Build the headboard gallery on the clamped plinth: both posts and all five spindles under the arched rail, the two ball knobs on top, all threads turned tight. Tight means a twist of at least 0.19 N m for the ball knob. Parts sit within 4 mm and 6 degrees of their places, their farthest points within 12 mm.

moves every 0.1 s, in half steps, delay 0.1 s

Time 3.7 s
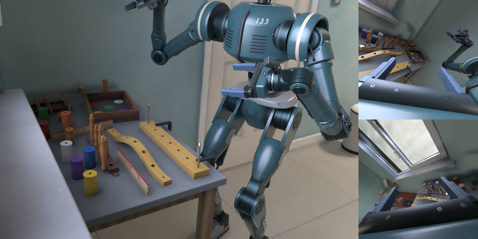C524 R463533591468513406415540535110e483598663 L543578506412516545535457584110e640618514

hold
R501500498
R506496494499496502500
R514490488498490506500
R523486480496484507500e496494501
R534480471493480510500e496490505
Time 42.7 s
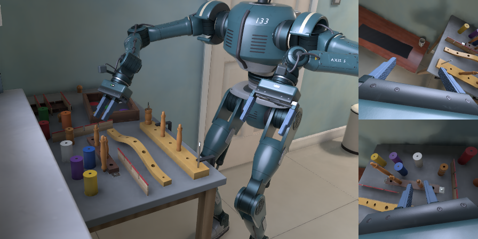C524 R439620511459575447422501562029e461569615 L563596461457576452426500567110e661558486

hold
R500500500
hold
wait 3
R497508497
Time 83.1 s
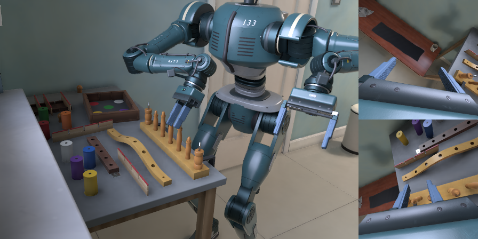C524 R500614494456580459463525589043e465581561 L584596441466576445415500553110e673549497

R464506516488548476500
R462506515487548478500
R462506515487548478500
R464508514487548478500
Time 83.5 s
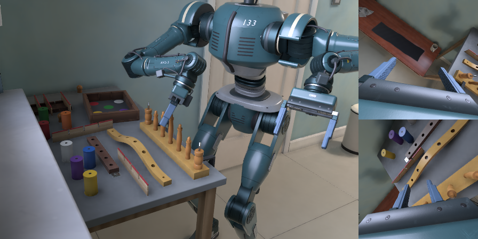C524 R492616497457584466502538592043e463587566 L584596441466576445415500553110e673549497

R464508514485548477500
R464506514485548477500
R464504514487548478500e482500523
R466506515487548478500e482498523
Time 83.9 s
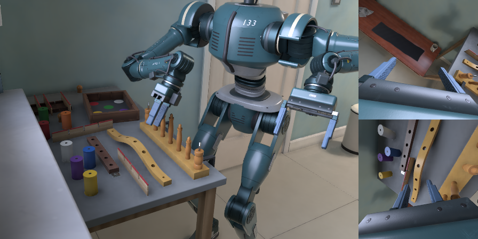C524 R484617500461588472542544580043e463592572 L584596441466576445415500553110e673549497

R467508513487546478500e490510526
R470526510489534483500
R473540504493520491500
R479540498497508497500
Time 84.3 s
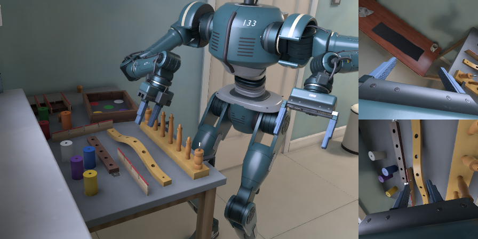C524 R477620503467591476571541557043e460594578 L584596441466576445415500553110e673549497

R487530495
R495516496500500500500
hold
R500500500
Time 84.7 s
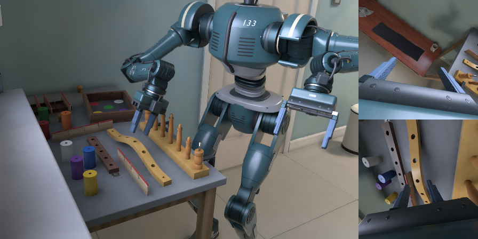C524 R473627502467591476574541554043e460596581 L584596441466576445415500553110e673549497

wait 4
R497512497
R492526493502502501500
R489538489502504501500
R487542489
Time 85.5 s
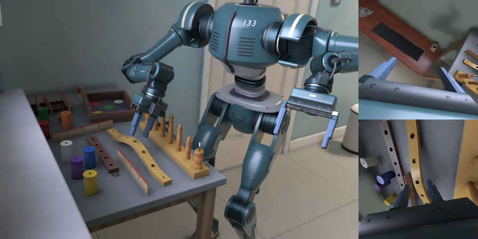C524 R473629502467591477574541553043e461597581 L584596441466576445415500553110e673549497

R488536491
R491528495
R494516498
hold
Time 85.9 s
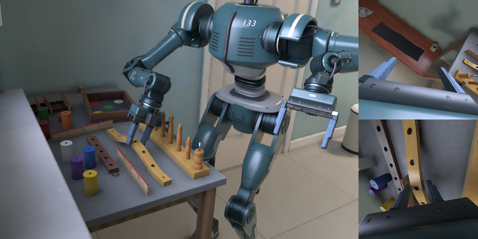C524 R470637500466591477575540553043e462598581 L584596441466576445415500553110e673549497

hold
R500498500500500500460
R500498500500500500460
R500498500500500500460
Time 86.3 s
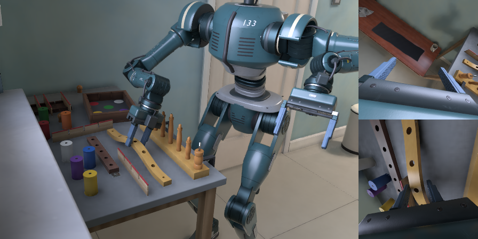C524 R470638500467591477575540553041e462599581 L584596441466576445415500553110e673549497

hold
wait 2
R500498500
R500488500
R501474498
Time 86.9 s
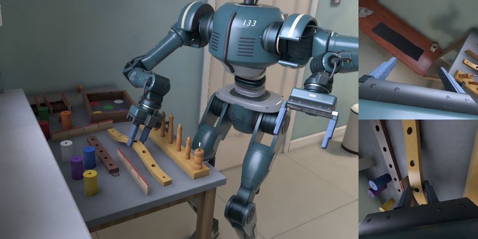C524 R470638500467591477575540553031e462599581 L584596441466576445415500553110e673549497

R504456500
R513442505
R529430513500504500500
R549424523500506500500e495472474
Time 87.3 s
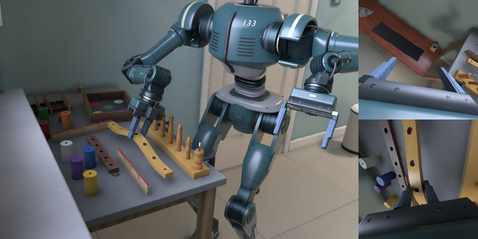C524 R471629500467591477575541553031e461596579 L584596441466576445415500553110e673549497

R564426529500506500500e486454469
R571432532500506500500e486442464
R569440533501508498500e489436461
R559448530501508498500e489428463
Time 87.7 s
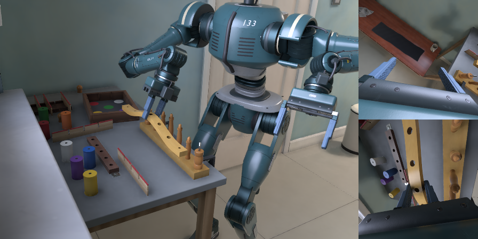C524 R484613506465591478577541549031e459587573 L584596441466576445415500553110e673549497

R541472520e490442475
R524494511502502501500e497470486
hold
R502502501
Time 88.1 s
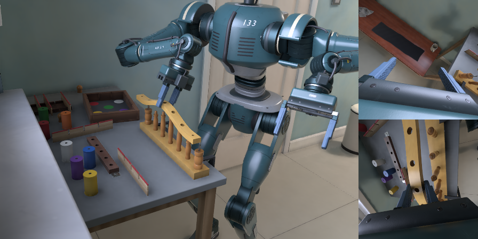C524 R493606510465591480579541546031e457576567 L584596441466577445415500553110e673549497

hold
hold
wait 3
R510500506e499494497
R521502512e500490494
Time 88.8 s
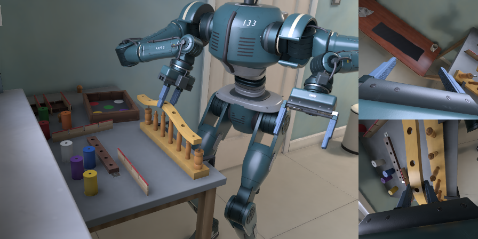C524 R493607511465591480579541546031e457576567 L584596441466576445415500553110e673549497

R524506516e498486495
R524512516e498482493
R515516510e497486497
R505520504e498490499
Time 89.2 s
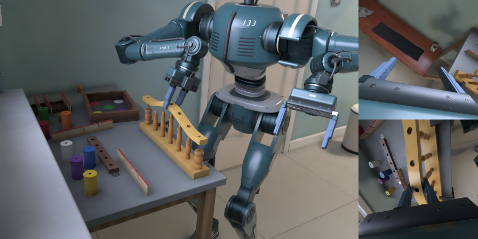C524 R498609514464591480579541546031e457573566 L584596441466577445415500553110e673549497

R500520500e497492501
R500518500e495490502
R500514500e495490502
R500514500e497492501
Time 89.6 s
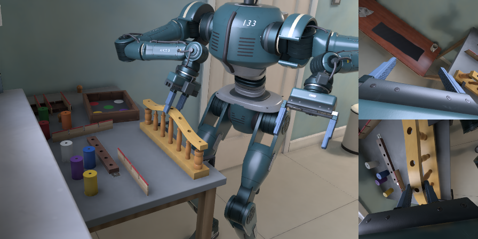C524 R499613514464591480579541546031e457571566 L584596441466576445415500553110e673549497

R500514500e497492501
R500514500e498490499
R500514500e498492499
R500514500e496490500
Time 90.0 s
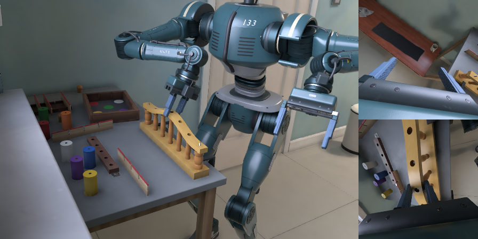C524 R499616514464591480579541546031e456569566 L584596441466576445415500553110e673549497

R499508502
hold
hold
R499504502e501494498
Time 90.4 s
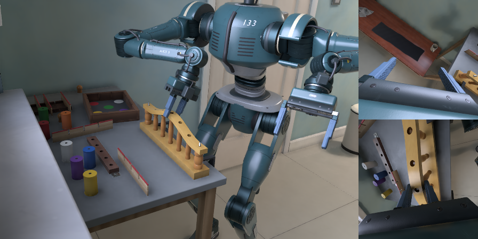C524 R499616514464591480579541546031e456567566 L584596441466576445415500553110e673549497

R499502502500500500515e499484497
hold
hold
hold
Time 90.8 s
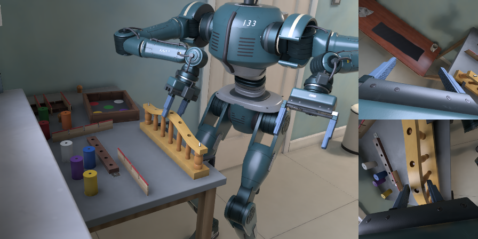C524 R499617514464591480579541546046e456565566 L584596441466576445415500553110e673549497

R500496500
R504488501e500480496
R508476507502500501497e499458491
R506460524e497436497
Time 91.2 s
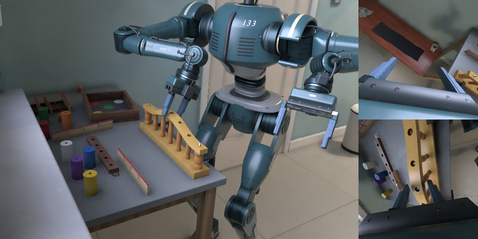C524 R499615514464591480579541546046e455564565 L583596441466576445415500553110e673549497

R494454538504498500500e483438517
R464472559511498500500
R439498573514498501500
R426508579514498501500
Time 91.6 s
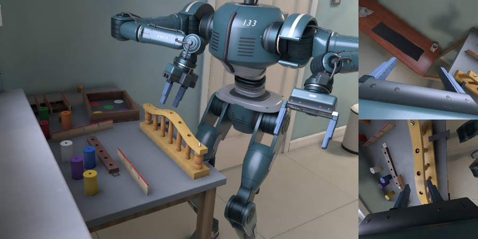C524 R495608524464592484578539549043e452553569 L584596441466577445415500553110e673549497

R426510581514498501500
R426510579516498504500
R426510579516498504500
R425510578516498504500
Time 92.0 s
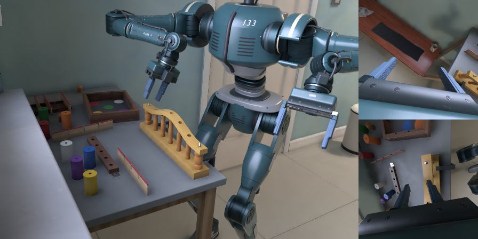C524 R479610542463593494576534555043e443553590 L584596441466576445415500553110e673549497

R425508578514498503500e489494612
R426508579514500501500e500492610
R426508579514500501500
R426510579516498504500
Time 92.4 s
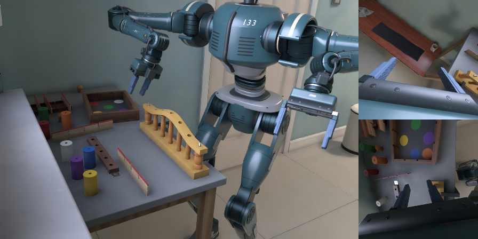C524 R462612559462592503576529559043e440552615 L584596441466577445415500553110e673548497

R424508580516498504500
R425508578514498503500
R426508579514498503500
R426508579516498504500
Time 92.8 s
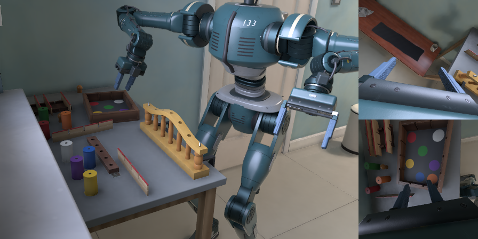C524 R446614577460591512574524563043e445553638 L584596441466576445415500553110e673549497

R426508581516498502500
R426508579514498501500
R425508578514496503500
R425508578516496504500
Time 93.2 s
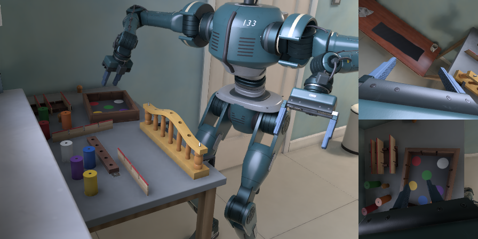C524 R430616594459589521573518566043e454554654 L584596441466576445415500553110e673549497

R426508579516498504500
R426508579514498503500
R426508579514498503500
R425506578514498503500e519502516
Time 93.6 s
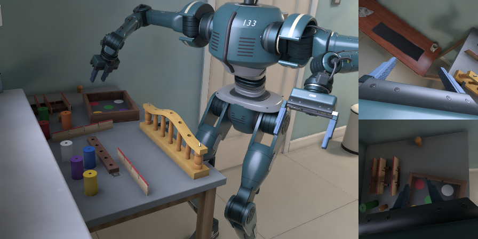C524 R414618612457585530571511569043e461554663 L584596441466576445415500553110e673549497

R427506577514498503500e515502512
R426506579514498503500e510500506
R427508577516498502500e504498501
R427512577516496502500e498502495
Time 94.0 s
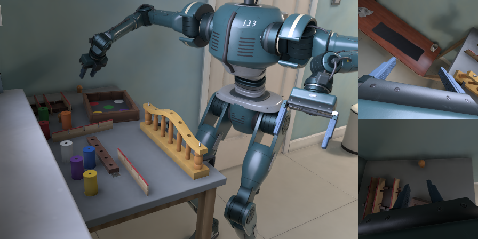C524 R398619629455581539570505571043e464554666 L584596441466576445415500553110e673549497

R432518570514496503500e494502493
R450540551
R469562531
R481558516
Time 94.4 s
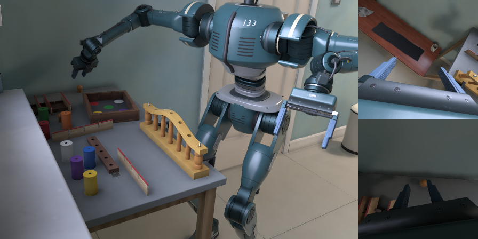C524 R385626643454577544569500572043e462554665 L584596441466576445415500553110e673549497

R490538509
R497518503500500500500
hold
hold
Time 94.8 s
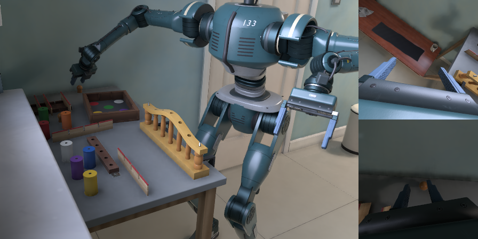C524 R383633645453577544569500573043e459554661 L584596441466576445415500553110e673549497

hold
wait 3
R510498502
R518500505
R512518513
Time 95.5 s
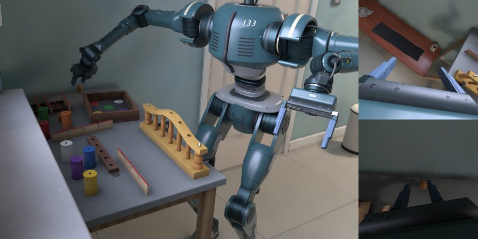C524 R384633645453577544569500573043e460554662 L584596441466576445415500553110e673549497

R501536515
R493540512
R491534512
R492528510
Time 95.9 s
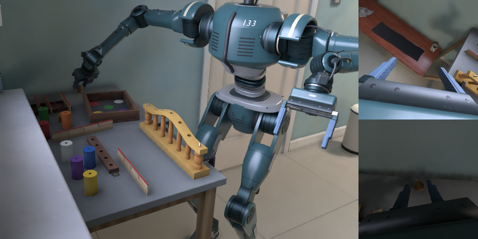C524 R384640648453577544569500572043e459555661 L583596441466576445415500553110e673549497

R493520506
R497510503
hold
hold
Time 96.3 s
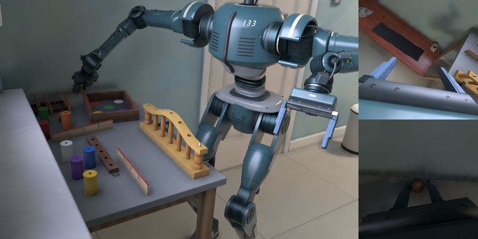C524 R383643649453577544569500572043e457555659 L584596441466576445415500553110e673549497

R500500500500500500460
R500500500500500500460
R500500500500500500462
hold
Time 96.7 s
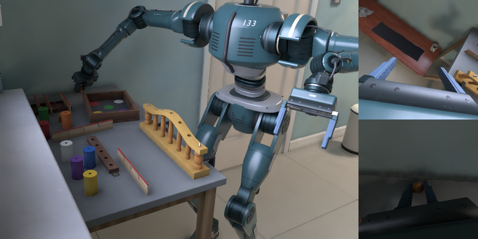C524 R383643649453577544569500572027e457555659 L584596441466576445415500553110e673549497

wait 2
R500498500
R500488500
R501472498
R504450495
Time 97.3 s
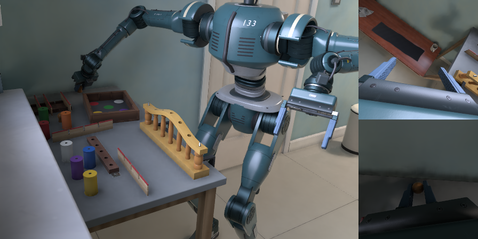C524 R383642649453577544569500572025e457555659 L584596441466576445415500553110e673549497

R509434488
R520424471
R533424455500498500500e521500523
R538446440502488501500e515502517
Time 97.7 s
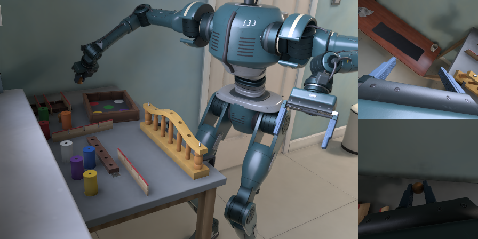C524 R386629646453577544569500573025e462553665 L584596441466576445415500553110e673549497

R542472426502476501500e507502509
R549486414500472500500e500500500
R553490409498472499500e496500494
R553490407498474499500e488500487
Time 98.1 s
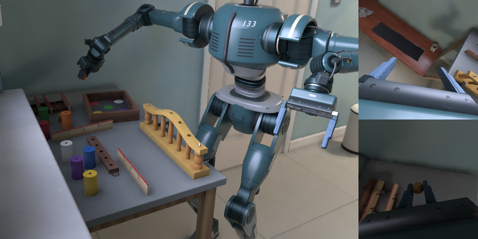C524 R395621630447576537557500582025e465553667 L584596441466576445415500553110e673549497

R551490406501474498500e482502480
R554490405501474498500e475504475
R553490407500474500500
R553488407500474500500
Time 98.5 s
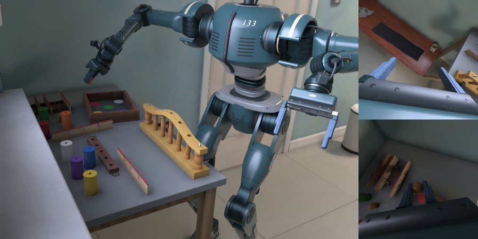C524 R407618609441577526540500592025e461554663 L584596441466576445415500553110e673549497

R556490406500474500500
R556490406500474500500
R556488406501474498500
R555488408499474497500
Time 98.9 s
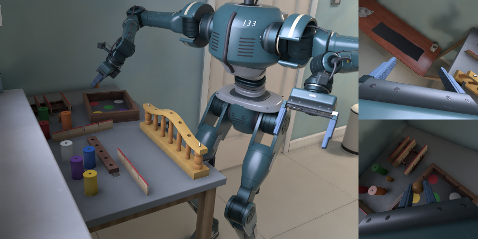C524 R419616589437576514521500598025e453555653 L584596441466577445415500553110e673549497

R555490408498474499500e462498432
R557488408500472500500
R559486409500472500500
R563490411500474500500
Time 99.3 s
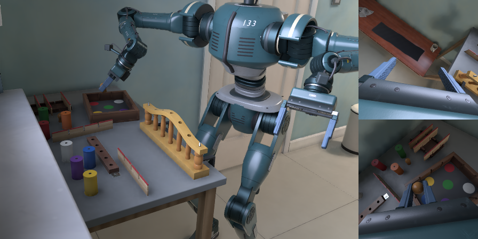C524 R431613568436577501501500600025e445555638 L584596441466576445415500553110e673549497

R566488412500474500500
R569488415500472500500e484494410
R572488419498472499500
R575488422499472497500
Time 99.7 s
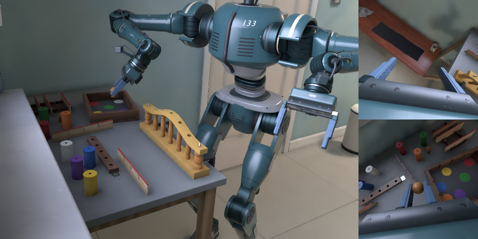C524 R445610549437577488480499598025e441555618 L584596441466577445415500553110e673549497

R579488423501472498500
R580488426500472500500
R581488429500472500500
R583486429500472500500
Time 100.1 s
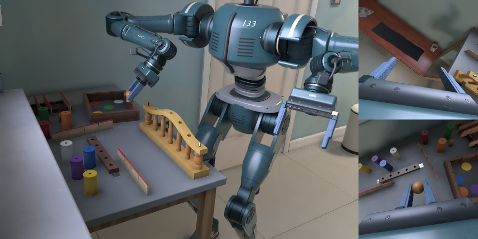C524 R462608532441577475460500592025e441555598 L584596441466576445415500553110e673549497

R585486430500472500500
R585488430498470499500
R583488429498470499500e537486422
R584486432500472500500e540486423
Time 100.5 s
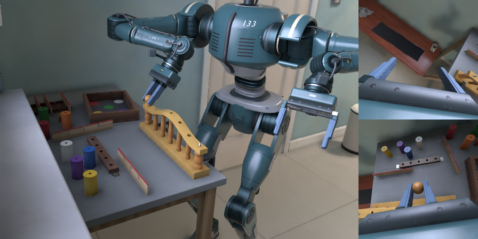C524 R480605517448577463441500581025e447555578 L584596441466577445415500553110e673549497

R587488431500472500500
R584488432501472498500
R584486432500472500500
R584486432498472499500
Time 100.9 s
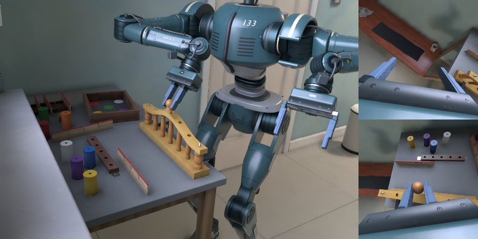C524 R499602501457577453426499567025e457553562 L584596441466577445415500553110e673549497

R586490433498470499500
R578498438500472500500
R567512444500478500500
R546540458498488499500
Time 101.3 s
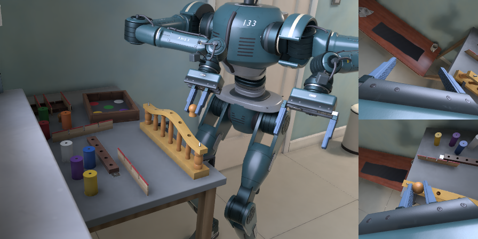C524 R517600487468577445413499550025e468552550 L584596441466577445415500553110e673549497

R527564474
R511560489
R503540497
R500518500
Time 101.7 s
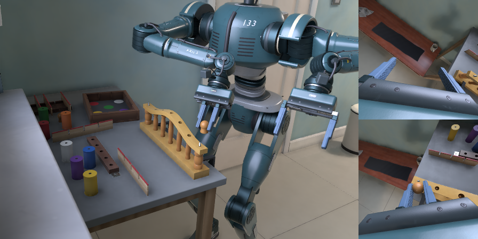C524 R524611480471577443411500545025e475558546 L584596441466577445415500553110e673549497

R500506500
hold
hold
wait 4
R494500489
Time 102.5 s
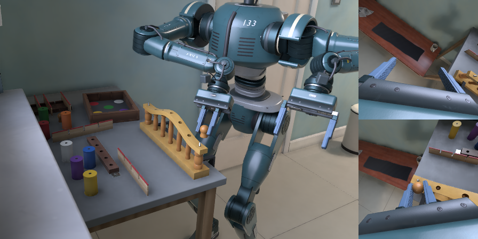C524 R524613480471577443411500545025e475559546 L584596441466576445415500553110e673549497

R488500476
R486502471
R487504473
R491510484
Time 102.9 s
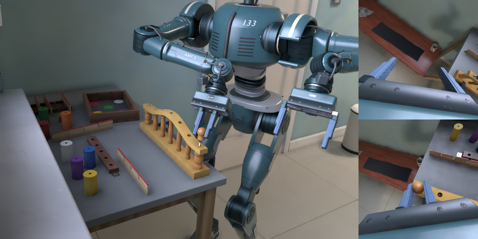C524 R522614475471577443411500545025e475559546 L584596441466576445415500553110e673549497

R498514495
R501516498
R500516500
R500512500
